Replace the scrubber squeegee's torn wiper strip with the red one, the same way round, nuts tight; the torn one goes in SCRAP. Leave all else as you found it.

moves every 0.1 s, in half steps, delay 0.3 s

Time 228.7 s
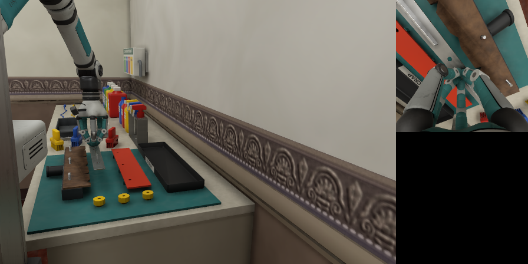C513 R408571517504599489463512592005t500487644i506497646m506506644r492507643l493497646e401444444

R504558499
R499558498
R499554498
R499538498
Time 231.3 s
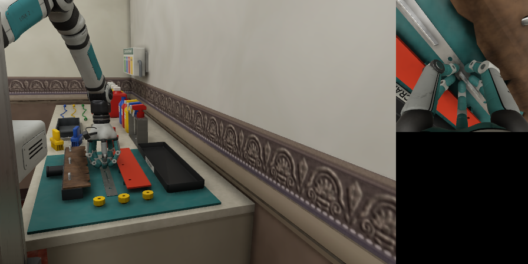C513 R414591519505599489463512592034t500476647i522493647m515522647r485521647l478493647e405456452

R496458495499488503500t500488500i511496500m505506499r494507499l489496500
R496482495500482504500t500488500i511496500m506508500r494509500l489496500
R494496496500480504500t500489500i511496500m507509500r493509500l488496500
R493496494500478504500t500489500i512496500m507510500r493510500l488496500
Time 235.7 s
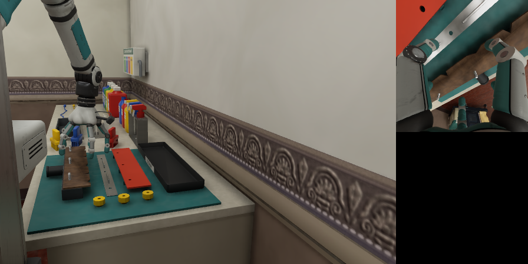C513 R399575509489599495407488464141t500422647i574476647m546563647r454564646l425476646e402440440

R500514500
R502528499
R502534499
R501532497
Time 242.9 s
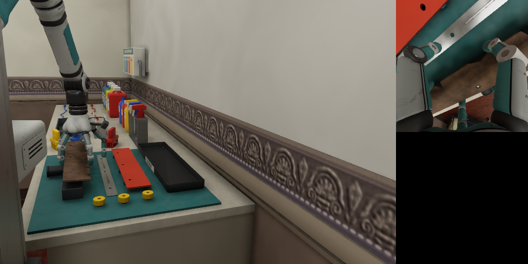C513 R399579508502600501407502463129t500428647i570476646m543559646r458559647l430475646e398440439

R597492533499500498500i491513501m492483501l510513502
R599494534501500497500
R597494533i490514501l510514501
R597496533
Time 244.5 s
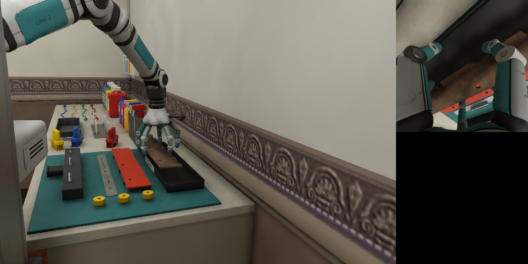C513 R464578532504600501407505463129t500428647i568476647m542559646r458559646l431476647e428463450

Rm493481501
Rr507481501l510517500
hold
Rm493480501r507480501
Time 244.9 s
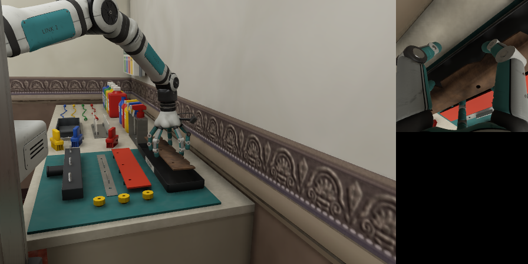C513 R473580535505600502407505463130t500428647i568477647m542560647r458560647l431477647e432470452

R499498498i490518499m493480500l511518499
R499512496501502497500m493479500r507480500
R498528494i491519499
R496536495r506479500
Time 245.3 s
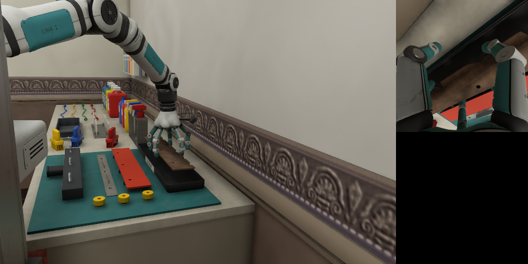C513 R473580535505600502407505463130t500428647i568477647m542560647r458560647l431477647e432470452

R499536498i491519500l510518500
R499528498m493478500
R499518498t500498500i493519501m495480501r505480501l508518501
R499508496t500495500i497518501m497483502r503483502l504517501
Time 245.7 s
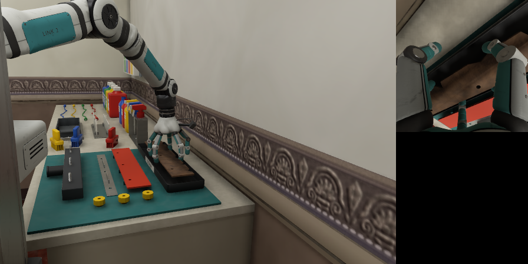C513 R473588535506600502407506464130t500428647i568477646m542560646r458560646l432477646e432474453

Rt500492500i501517502m500486503r500487503l499516502
Rt500490500i506515502m503490504r497491504l494514502
Rt500489499i511512501m506493504r494494504l489512501
Rt500491500i515509500m508496504r491497504l485509500
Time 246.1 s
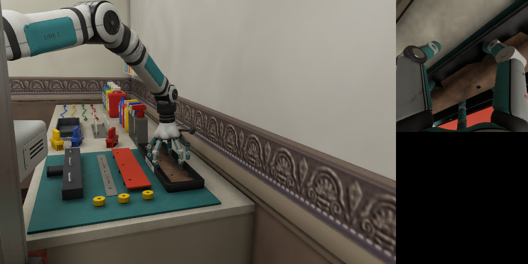C513 R473591535506600502407506464135t500423647i570478647m543561647r457561647l431478647e433476453

Rt500494500i516507498m509496503r491497503l483507498
Ri515506496m508496501r491497501l484505496
Ri511503496m507496500r494497500l487505496
R497498499501500497500i509502496m505497499r495497499l490504496
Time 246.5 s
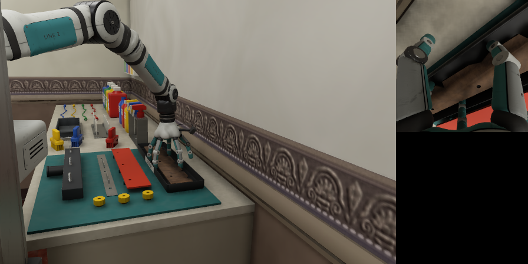C513 R473590535506600502407506464153t500412647i579481650m548567649r451567650l422481650e433476453

Ri506500497m505498499r496498499l493503497
R499498498i504500498r496498499l498501498
Ri499496500m503499499r498499499l501497499
Ri495493501m502501499r498500499l504490500
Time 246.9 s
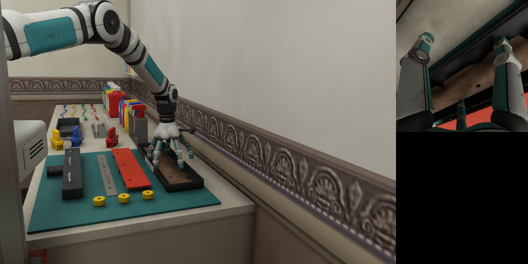C513 R472590535506600502407506464158t500410647i591481646m555567649r445568649l408482646e433475453

Ri494493501m502502498r498501498l503491499
Ri496495500m500503498r499501498l501492498
Ri498497500m496505499r503504499
R497496499m495505500r504505500
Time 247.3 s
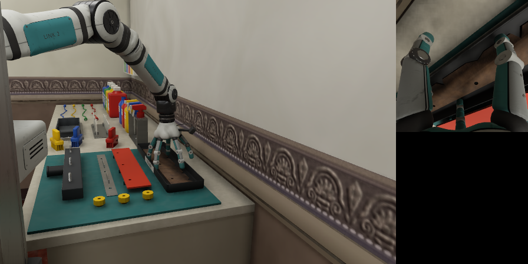C513 R473591535506600502407507464158t500410647i587475647m558567648r443567648l415477649e433475453

R496496500m496504500r504504500
hold
Rm499502499l500499500
R499498496m499502499
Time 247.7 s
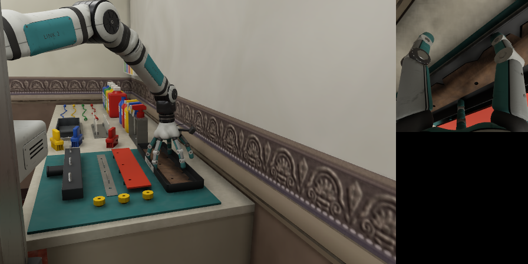C513 R472590535507600503407507464158t500410647i586472647m554571647r446572647l415473647e432475453

Rm500502499r500501500
hold
Rt500503500i497501500m499498500r502498500l503501500
Rt500505500i495502500m497496500r503496500l505502500
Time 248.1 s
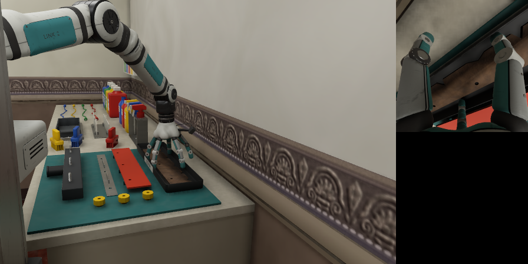C513 R472591535507600502407507464158t500410647i586472647m552572647r447572647l414472647e432475453

hold
Rt500504500i496501500m497496500r503497500l504501500
Rt500503500i496501500m498497500r503496500l504501500
Rt500503500
Rt500499500i499500500r501499500l501500500
Rt500502501i495502502m496495502r503495502l505502502
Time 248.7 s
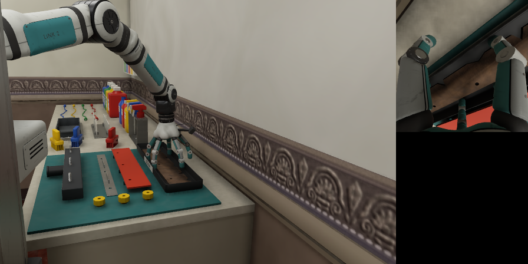C513 R472591535507600502407507464152t500416647i579474647m549567647r451568647l421474647e432475453

Rt500508501i488504502m492489502r507489502l512504502
Rt500509501i487504502m492489502r508489502l512504502
R499496498t500504500i494502500m496494500r504494501l505502500
R499490498t500495499i509497498m506507498r495507498l491497498
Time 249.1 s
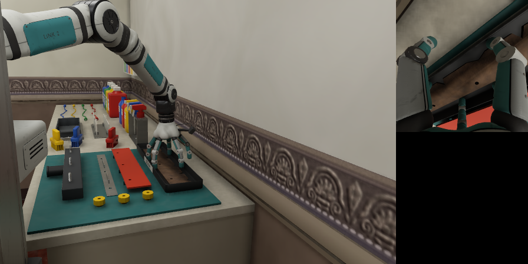C513 R472590535507600502407507464145t500418647i575476648m546564648r453565647l425475648e432475453

R499478498m507510498r493509498l489497498
R499460498m506508498r495507498l491497498
R499450498m502503499l497499499
R499446498t500499500
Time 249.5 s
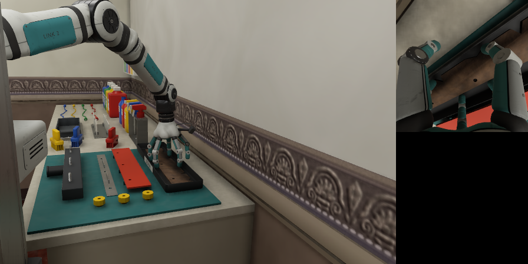C513 R472589535506600502407507464137t500422648i571477648m544561648r456561648l429477648e432474453

R499454496
R499472498
Rt500501500
hold
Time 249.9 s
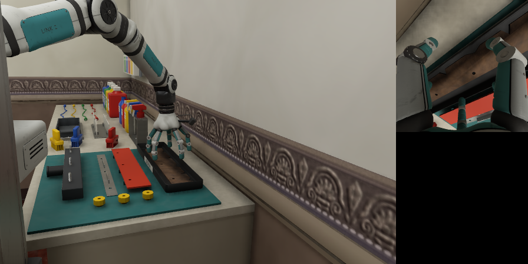C513 R472579535507600503407507464147t500419647i576475647m548566646r452566647l423475647e431468451

hold
R482492488509538501500t500497500i503499500m502502500r498502500l497499500
R465486477518576502500t500493500i507498500m504505500r496505500l494498500
R457482472523592504500r496505500l494498500
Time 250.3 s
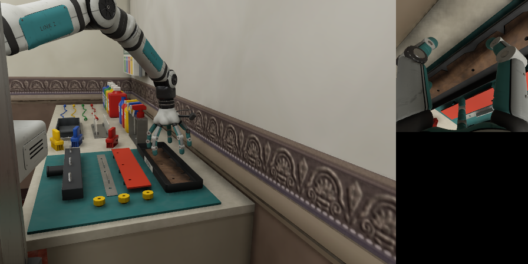C513 R472578535507600502407507464146t500419647i577475647m548566646r452566647l423475647e431467451

R457486472522592506500m502503500
R457488474519592510500
R458490476518594512500
R458492476515594516500
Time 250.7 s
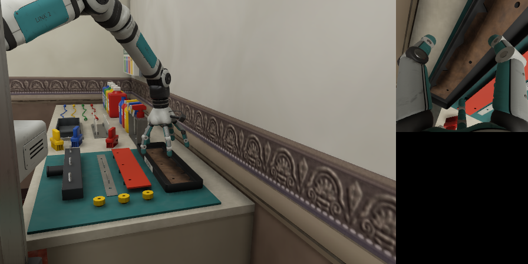C513 R466575531508599512402506516158t500413647i583473647m552571646r448571646l417473647e427454445

R458494476512592519500
R458496476510592520500
R460498475507594519500
R460500475505594519500
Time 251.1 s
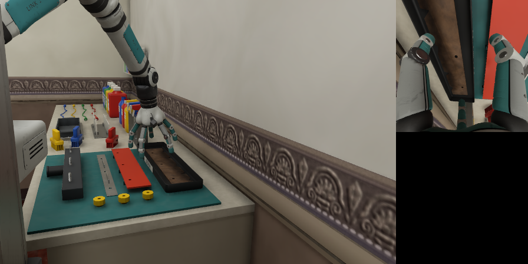C513 R457574526509598518434492575158t500412647i584473647m552571646r448571646l417473647e423447441

R460504475504594520500
R458508476499592520500
R458512476495592519500
R461516477491594516500
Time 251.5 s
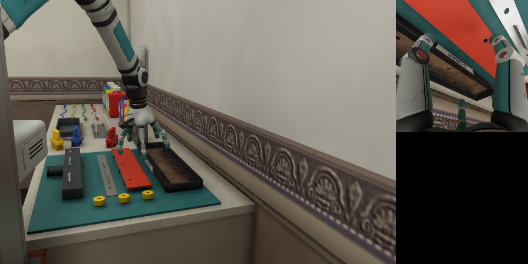C513 R448574521507598518499482598158t500412647i584473647m552571646r448571646l417473647e419443439

R461520477489592515500
R463522478486588514500
R467520481487580510500
R478512487491554506500
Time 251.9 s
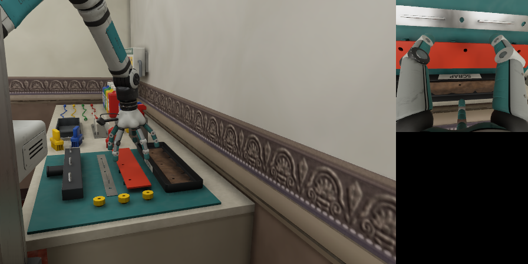C513 R439577516504599509563490577158t500412647i584473647m552571646r448571646l417473647e416444441

R488504492495526504500
hold
R501498497500502500500
hold
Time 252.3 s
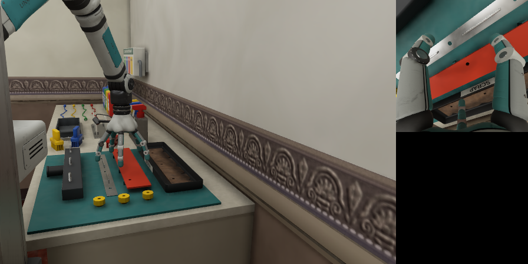C513 R433581513500600500592500539158t500412647i584473647m552571646r448571646l417473647e415446443

hold
R499514498
R499530498
R499534498
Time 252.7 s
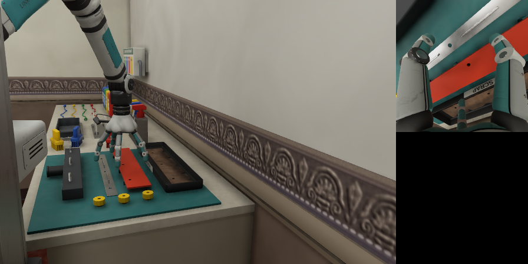C513 R433581513500600500593500537158t500412647i584473647m552571646r448571646l417473647e415446443

R501530497
R501526497
R499524498
R500512500
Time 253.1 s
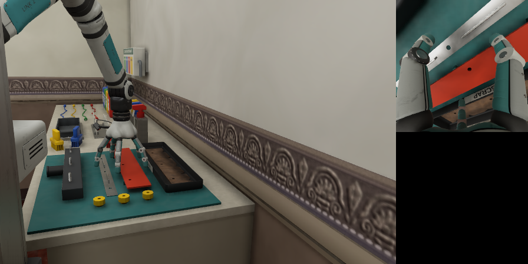C513 R433587513500600500593500537158t500412647i584473647m552571646r448571646l417473647e416449445

hold
R501498497
Rt500503500i497501500m497497500r503497500l503501500
Rt500506500i494502500m495494500r505494500l506502500
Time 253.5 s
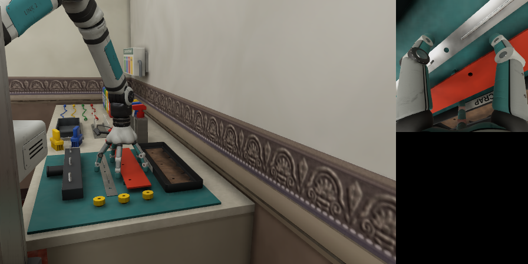C513 R433591513500600500593500537158t500412647i584473647m552571646r448571646l417473647e416452447

Rt500509500i491503500m494492500r506492500l509503500
Rt500510500i490503500m494491500r506492500l510503500
Rt500508499i491503499m497496500r503496500l509503499
Rt500506499i496501499m501500500r499500500l503501499
Ri496502500r499501500l504502500
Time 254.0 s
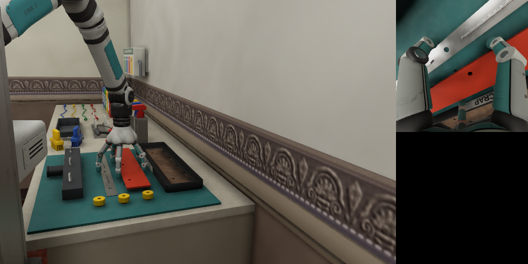C513 R433591513500600500593500537141t500422647i575476647m546564646r454564647l426475647e416452447

Rt500496501i496502501m496494501r504494501l504502501
Rt500499502i491504502m492488502r508488502l509504502
Rt500504502i486506502m488483502r511484502l514506502
hold
Ri489507501
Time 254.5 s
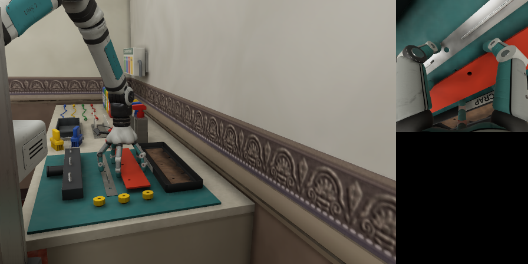C513 R433591513500600500593500537138t500426647i570476646m546564646r454564646l430476646e416452447

hold
Rr508488501
hold
hold
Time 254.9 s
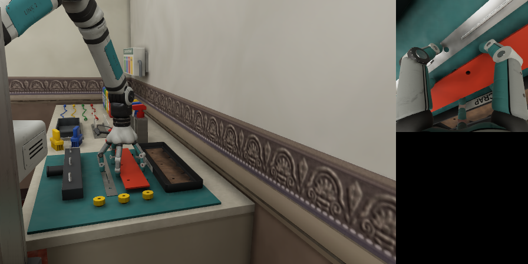C513 R433591513500600500593500537128t500430649i564474647m542559647r458559647l436474648e416452447

Rm493488501
Rt500498498i505503499m501499499r499499499l495503499
Ri506503499r499498499l494503498
Ri506504498m501498499l494504498
Ri505504499m500496500l495504499
R499484498i505505499r501495500l495505499
R499458498i504506499m499495500l496506499
R497438499i504507500m499494501r501494501
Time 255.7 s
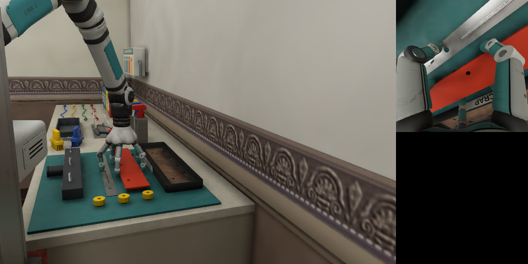C513 R433591513500600500593500537132t500428647i567474646m543561646r457561646l433475646e416452447

R494434496r501493501l496507500
R481446490i503507500m499492501
R464462484r502491501
R444478477i503507500m498491501l497507500
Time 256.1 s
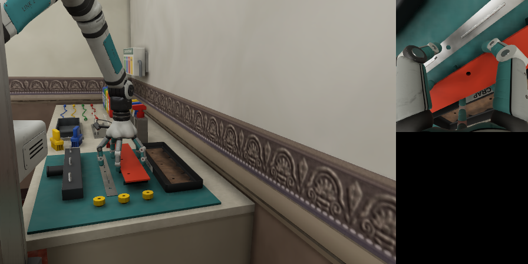C513 R433583513500600500593500537132t500428647i569476646m543562646r457562646l432476646e415446443

R431488471m498490501r502490501
R423492468m498489501r502489501
R423494468i503508500l497508500
R426494469m498488501r503488501
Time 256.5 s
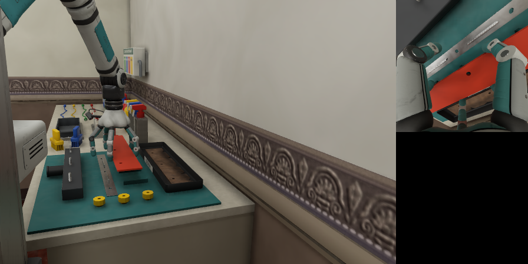C513 R424576509500600500593500537132t500428647i569476646m543562646r457562646l431476646e409440438

R430494469m498487501r503487502
R446496476i502509500l497509500
R471496486m497486501r503486502
R489498494l498509500
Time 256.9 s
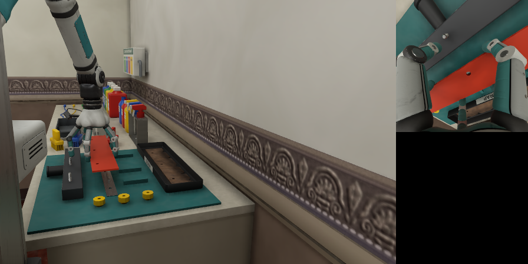C513 R407575503500600500593500537132t500428647i569476647m543561646r457561646l431476646e401435435

Ri502510499m497485501r503485501l498510500
hold
Rm497484501r503484501
Ri502511500l498511500
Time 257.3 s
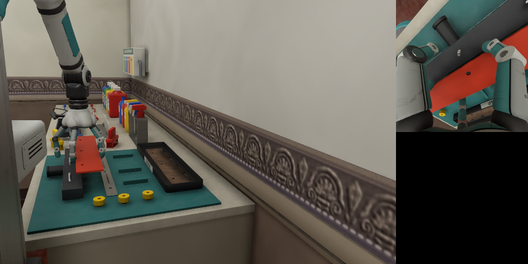C513 R401575500500600500593500537131t500428647i569476647m543561646r457561646l431476647e399435434

R494500496m496483501r504483501l498511499
R477504490500502500500
R464508486i501512500m496482501r504482501l498512499
R463508487
R472506489m496481501r504481501
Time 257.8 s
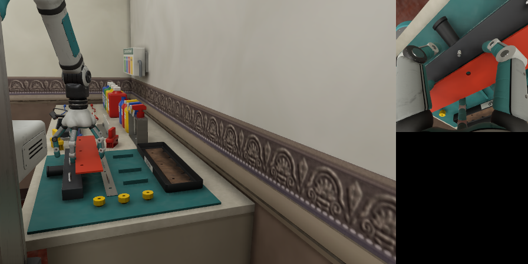C513 R401575500500600500593500537131t500428647i569476646m543561646r457561646l431476647e399435434

R484502493i501513500
Rr504480500l498513500
Rm496480501
Ri501514499l499514500
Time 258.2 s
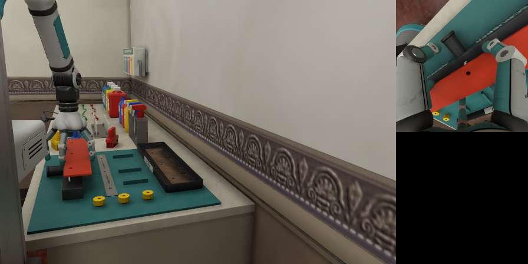C513 R393577498500600500593500536131t500428647i569476647m543561646r457561646l431476646e396435434

Rm496479501r505479500
hold
R501498497i500515499l499515499
R501502497m495478501r505478500
R502504499i500516500
R502506499l499516500
R501506497m495477501r505477500
